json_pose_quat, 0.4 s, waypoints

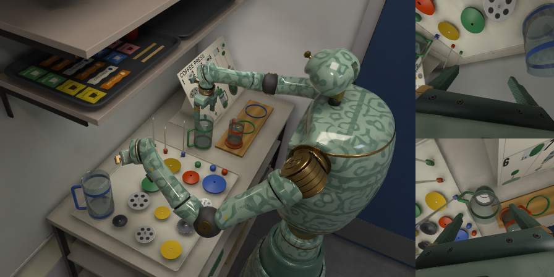R 541 -139 175, 0 0 -100, -12 -99 0, 105. L 616 260 220, 51 -42 -75, 64 77 0, 110. Base. Camera 5 1010 1165, 30 -68 -66, -89 -46 6
{"right": {"position": [0.541, -0.139, 0.175], "rotation": [0.002, 0.998, -0.059, 0.002], "gripper": 0.105}, "left": {"position": [0.616, 0.260, 0.220], "rotation": [0.336, 0.317, 0.879, -0.120], "gripper": 0.110}, "base": [0.000, 0.000, 0.000]}

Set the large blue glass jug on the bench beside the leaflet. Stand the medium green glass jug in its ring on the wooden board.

{"right": {"position": [0.539, -0.139, 0.172]}, "left": {"position": [0.676, 0.394, 0.206], "rotation": [0.343, 0.277, 0.892, -0.104]}}
